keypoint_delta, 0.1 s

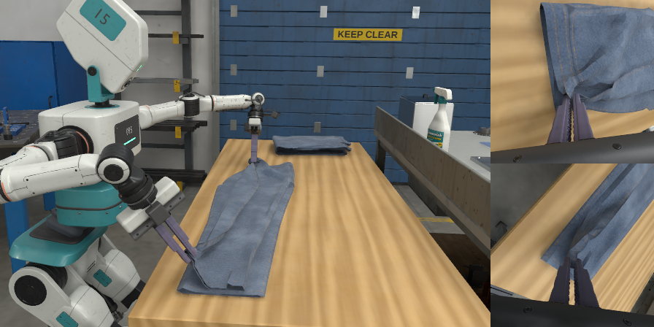R -117 437 887, 46 84 28, 71 -54 44, 8. L 42 479 1861, -4 93 -38, -8 -38 -92, 5. Base. Camera 517, 0 26 97, 100 -1 0

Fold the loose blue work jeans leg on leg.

R500500500503497502497502498 L501503500501502505500499496
